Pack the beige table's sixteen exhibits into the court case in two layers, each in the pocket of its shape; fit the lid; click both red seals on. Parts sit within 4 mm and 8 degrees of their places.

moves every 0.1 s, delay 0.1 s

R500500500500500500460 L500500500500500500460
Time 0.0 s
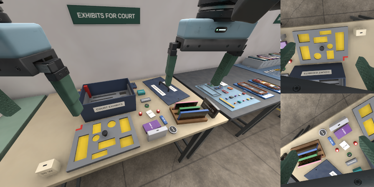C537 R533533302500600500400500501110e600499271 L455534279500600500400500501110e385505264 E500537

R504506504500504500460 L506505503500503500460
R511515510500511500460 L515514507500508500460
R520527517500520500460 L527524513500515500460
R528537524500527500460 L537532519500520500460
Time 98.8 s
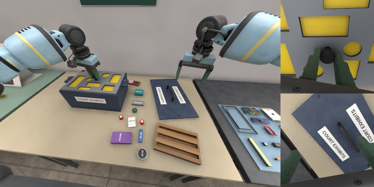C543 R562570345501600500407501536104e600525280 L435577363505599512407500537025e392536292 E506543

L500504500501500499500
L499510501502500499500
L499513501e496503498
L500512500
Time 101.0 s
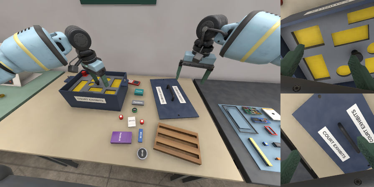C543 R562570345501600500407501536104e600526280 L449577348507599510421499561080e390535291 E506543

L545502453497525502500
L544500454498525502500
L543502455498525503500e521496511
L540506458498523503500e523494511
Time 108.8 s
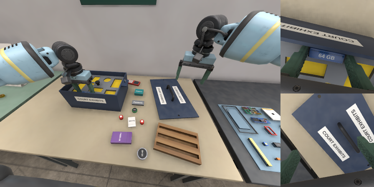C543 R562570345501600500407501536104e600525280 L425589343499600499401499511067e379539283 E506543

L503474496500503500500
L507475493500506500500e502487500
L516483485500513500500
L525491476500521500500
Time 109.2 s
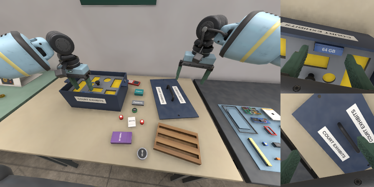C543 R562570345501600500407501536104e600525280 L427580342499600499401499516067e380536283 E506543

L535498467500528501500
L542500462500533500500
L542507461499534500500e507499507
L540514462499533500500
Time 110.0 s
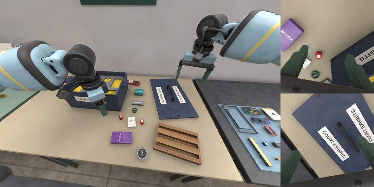C543 R562569345501600500407501536104e600525280 L459586311499600500452499588067e387537289 E506543

L535528467500528500500e526509517
L530524472500524499500
L521517479499517499500
L512510488499510500500
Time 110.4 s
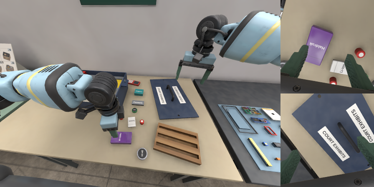C543 R562570345501600500407501536104e600525280 L474599297499600500493500600067e398542296 E506543

L505504495500504500500
hold
L500500500
hold
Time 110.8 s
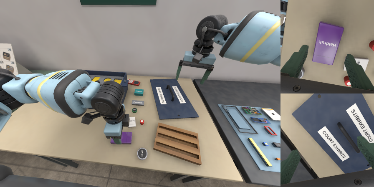C543 R562570345501600500407501536104e600525280 L478601293499600500502500600067e402543298 E506543

L500503500
L500514499
L500526499
L500526500
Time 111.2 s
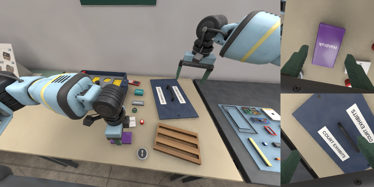C543 R562570345501600500407501536104e600525280 L478605293499600500502500600067e402545298 E506543

L500519500
L500510500
hold
hold
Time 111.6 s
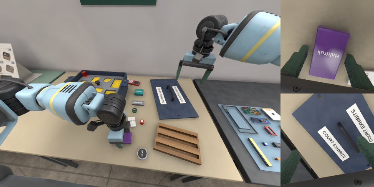C543 R562570345501600500407501536104e600525280 L478612293499600500502500600067e402550298 E506543

L500499500500500500473
hold
L500500500
hold
hold
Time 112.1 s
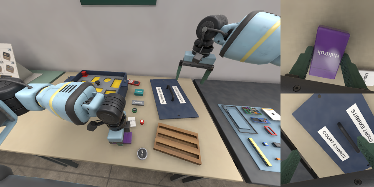C543 R562570345501600500407501536104e600525280 L478612293499600500502500600049e402550298 E506543

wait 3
R493504492500500500460 L500492501
R485509482500500500460 L499481504500498500500
R477513473500501500460 L497471512500493500500e497481499
R470516466500501500474 L496464520500488500500e495477498
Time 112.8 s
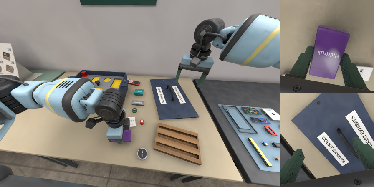C543 R557572340501600500407501537081e602526279 L477607294499600500499500600049e401548298 E506543

R466518461500501500500 L493457530500483500500e493476496
R463520459 L491453538500479500500e496476496
R463521458500501501500 L491452541500477500500e499477497
R463521457499502500500 L491453541500477500500e502477498
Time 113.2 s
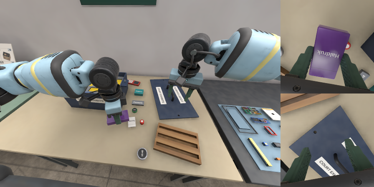C543 R542581323501600501407501538062e604527278 L474588309499600499472501596049e399538297 E506543

R464520457 L491461541500477500500
R464521458499501501500 L490471541501477500500
R464520458499501501500 L489480548501473500500
R464521457500501500500 L488486557500468500500
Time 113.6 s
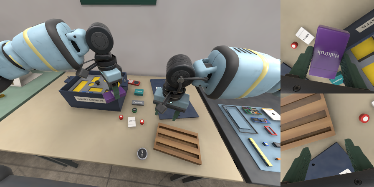C543 R525589304501600500408500540062e599529281 L470572327500600499439501580049e401530296 E506543

R464521458500501500500 L487493561500466501500e523494508
R465520459499502500500 L487498560501466501500e527494509
R470518463 L488507556501469500500e527502509
R475515469 L490518549501472500500e529508510
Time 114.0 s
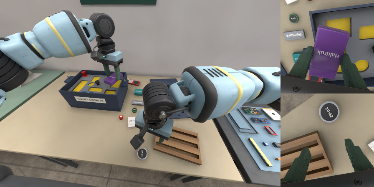C543 R509598286501600500409501542062e587532287 L464569353500600499408501540049e410528299 E506543

R482511478 L493526536501479501500
R489506487 L496527523501488501500
R495502494 L498522512501494500500
L499518506501497500500
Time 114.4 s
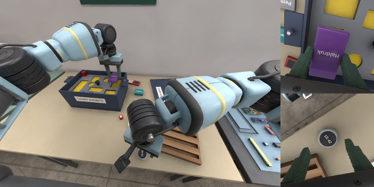C543 R502602278501600500409501542062e577534290 L461579367500600499401500513049e420532303 E506543

L499509502
hold
hold
hold
L501505501
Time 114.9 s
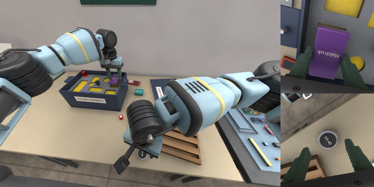C543 R502602278501600500409501542062e576535290 L461583368500600500401500512049e421534303 E506543

L501510501
L501511500
L500508500
L500507500
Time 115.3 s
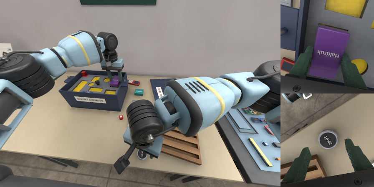C543 R502602278501600500409501542062e576535290 L461586368500600500401500512049e421536303 E506543

L500507500
hold
hold
L500500500
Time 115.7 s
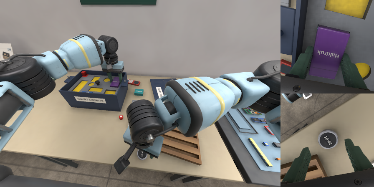C543 R502602278501600500409501542062e576535290 L461589368500600500401500512049e421538303 E506543

hold
L500500500499500500510
L500500500500500500506
L501500500
hold
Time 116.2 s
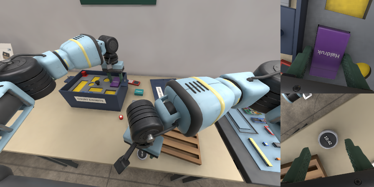C543 R502602278501600500409501542062e576535290 L461589368500600500401500512055e421538304 E506543

L500498500
L500489500
L500479500500499500497
L503472498500496500500
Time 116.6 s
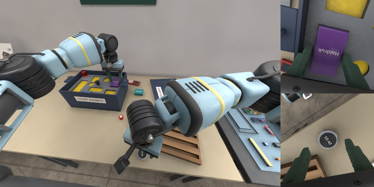C543 R502602278501600500409501542062e576535290 L461586368500600500401500511052e421537303 E506543

L507471495500491500500e505482499
L515475491500483500500
L522483487500475500500
L529489484500466500500
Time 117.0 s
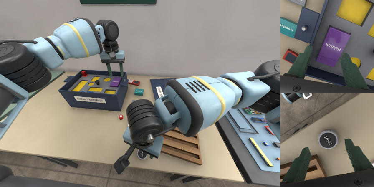C543 R502602277501600500409501542062e576535290 L466574365500600500400500491052e423530303 E506543

L532495481500459500500
L535501479499457500500e510497500
L535507480499457500500e512498501
L530516483500462500500e509501501
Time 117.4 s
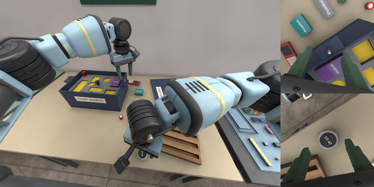C543 R502602278501600500409501542062e576535290 L481573357500600500423499436052e427528303 E506543

L525525485500468500500
L522534487500472499500
L521544488500474499500
L519546489500476500500
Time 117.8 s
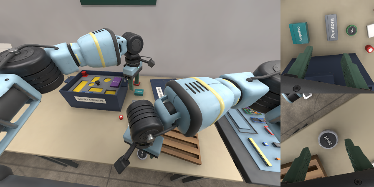C543 R502602278501600500409501542062e576535290 L492586351500600500461500408052e431531304 E506543

L516540491500480500500
L511529493500486500500e506511501
L506517495500491500500
L503507498
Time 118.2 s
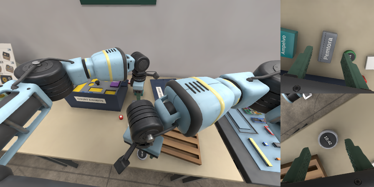C543 R502602278501600500409501542062e576535290 L498601347499600500487500401052e434539305 E506543

hold
hold
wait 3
L500499501
hold
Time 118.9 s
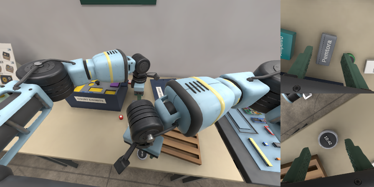C543 R502602278501600500409501542062e576535290 L498602346499600500489500401052e435540305 E506543

hold
hold
L500514499
L499526499
L499526500
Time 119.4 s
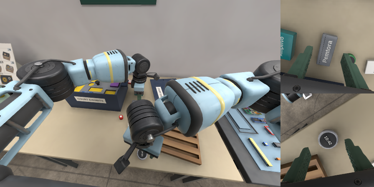C543 R502602278501600500409501542062e576535290 L498604347499600500489500401052e435541305 E506543

L500518501
L500510500
hold
L500500500
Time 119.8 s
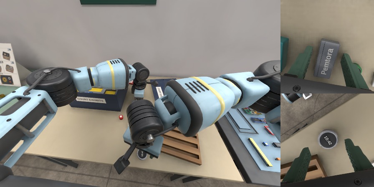C543 R502602278501600500409501542062e576535290 L498613346499600500489499401052e435546305 E506543

L500500500500500500471
hold
hold
hold
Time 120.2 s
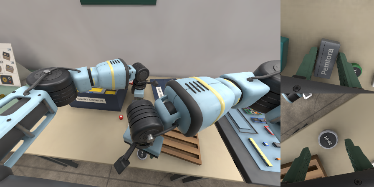C543 R502602278501600500409501542062e576535290 L498613347499600500489500401033e435546305 E506543

hold
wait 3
L500490500
L499479499
L498465499e496479499
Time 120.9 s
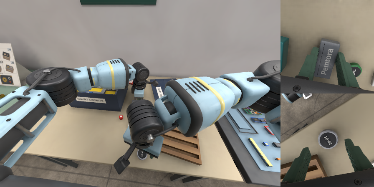C543 R502602278501600500409501542062e576535290 L498611347499600500489500401032e435545305 E506543

L497455500e496473498
L496444501
L495441500
L493447500
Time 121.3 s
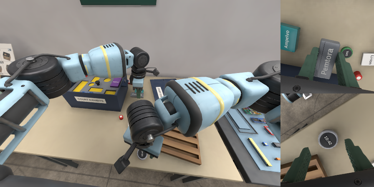C543 R502603278501600500409501542062e576535290 L497592347500600500489500401032e433535305 E506543

L488460500
L476474502e483486496
L464483503e470489494
L449493504e459496493
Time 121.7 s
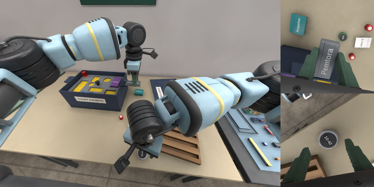C543 R502603278501600500409501542062e576535290 L491574347499600500489500401032e429526303 E506543

L439499504e451502490
L435505505e451506488
L436507505e454506485
L438510505e458509484
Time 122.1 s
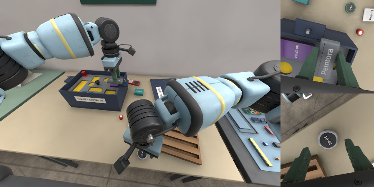C543 R502602278501600500409501542062e577535290 L466572349500600500489500401032e409526299 E506543

L444511504e465510485
L457513504e474506486
L472517503e484507492
L486516502
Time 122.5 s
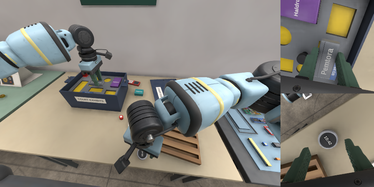C543 R502603278501600500409501542062e577535290 L442578350500600499489499401032e393530292 E506543

L495514501
L499509500
hold
L500500500
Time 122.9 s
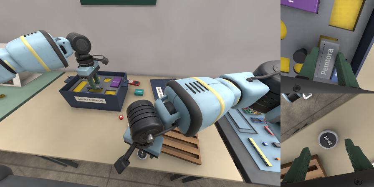C543 R502602278501600500409501542062e576535290 L438584351500600499489499401032e391533291 E506543

hold
R500502500 L500501500
R500513501500501500500 L499506501500501500500
R499524502 L499510502
R499524501 L499510502
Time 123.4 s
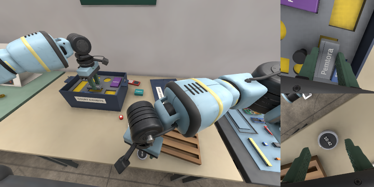C543 R502605278501600500409501542062e576536291 L437585351500600500488499401032e390534291 E506543

R500517500501500501472 L500507501
R500509500 L500505500
R500502500500500500500 L500505499
L500504500
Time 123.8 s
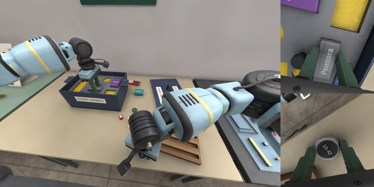C543 R502613278500600501410500543043e576541291 L437588351500600499488499401032e390535291 E506543

hold
hold
hold
R501491502 L500500500500500500510
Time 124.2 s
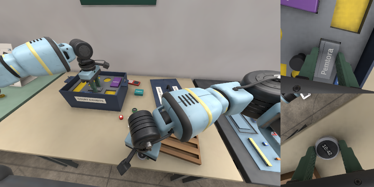C543 R502613278501600500410500543042e576541291 L437589351500600499488499401032e390536291 E506543

R503481505e505485498 L500500500500500500506
R508473514
R514468524 L500498500
R521465535 L500490500
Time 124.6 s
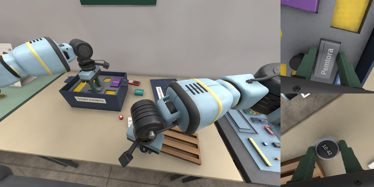C543 R505604283500600500410500543042e578536290 L437589351500600499488499401038e390536291 E506543

R526464543 L500481498
R529464546 L500476494
R529463547 L499475488
R527463547e514485491 L497477477e487489488
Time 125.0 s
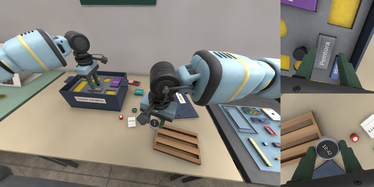C543 R517588301500600500410500543042e590530286 L437581350500600500488500401038e390533291 E506543

R527464546e508485493 L496480467e480488482
R524467542e503488495 L496484463500500500500e479493482
R522472537e499491498 L496486466
R515479527e499493498 L497490475
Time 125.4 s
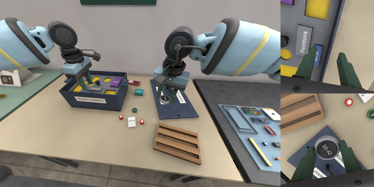C543 R528572321500600499410500543042e594524283 L436572335500600500488500401038e382529284 E506543

R509488516 L498494485
R504495508 L499498493
hold
hold
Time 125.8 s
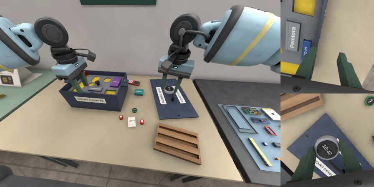C543 R532568327501600499410501543042e593522282 L435570330500600500488500401038e378528280 E506543

hold
R500500500500499500500
hold
B501502500
B502505500
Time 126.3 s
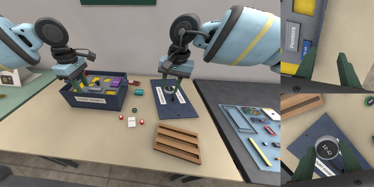C543 R532568327501600500409501542042e593522282 L435570330500600500488500401038e378528280 E506543

B504509500
B506512500
B507515500
B508519500
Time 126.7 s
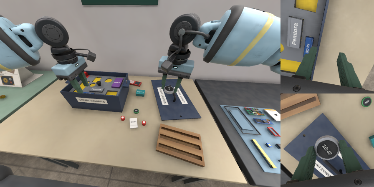C543 R532568327501600500409501542042e593522282 L435570330500600500488500401038e378528280 E506543

L500500500 B509522499
B511524499
B512527500
B513529500
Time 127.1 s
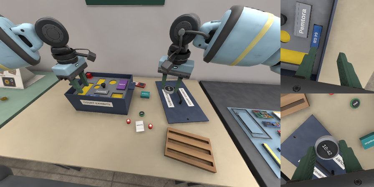C543 R532568327501600500409501542042e593522282 L435570330500600500488500401038e379528281 E506543

B514531500
B515533499
B516535499
B516536500
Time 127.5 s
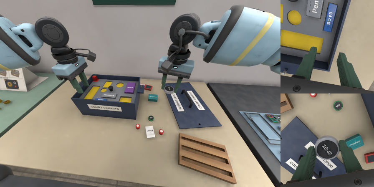C543 R532568327501600500409501542042e593522282 L435570330500600500488500401038e378528280 E506543

B516537500
B517538499
B517538499
B517538500
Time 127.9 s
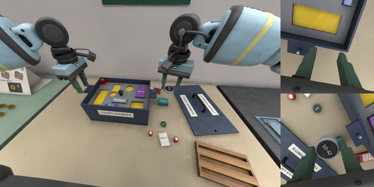C543 R532568327501600500409501542042e593522282 L435570330500600500488500401038e378528281 E506543

B517538500
B516537499
B516536499
B516535500
